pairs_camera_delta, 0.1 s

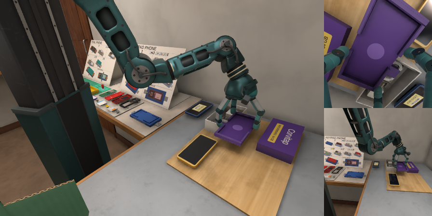R 257 39 609, 7 87 48, -74 -28 62, 108, tips 0 -66 152, 52 30 153, -52 30 153. Base. Camera 1276, -7 -87 -48

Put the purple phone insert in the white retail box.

position x=+2 y=-23 z=+40 rotation rx=+0.0 ry=+0.5 rz=+0.2 grip=-15 thumb thumb_x=+0 thumb_y=+12 thumb_z=+1 index index_x=-3 index_y=-8 index_z=+0 middle middle_x=+3 middle_y=-8 middle_z=+0 | base forward=+0 left=+0 turn_left=+0.0
